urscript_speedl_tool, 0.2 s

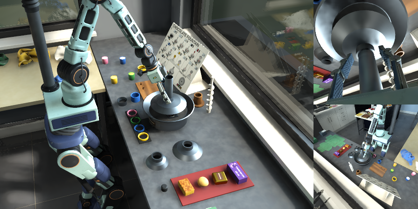R 56 1050 1413, 42 91 -3, 6 0 100, 76. Base. Camera 1971, 0 62 79, 100 0 0

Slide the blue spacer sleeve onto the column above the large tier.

speedl(in_tool([0.000, 0.000, 0.000, 0.00, 0.00, 0.00]), a=5)
rq_move(103)
set_base([0.000, 0.000, 0.00])
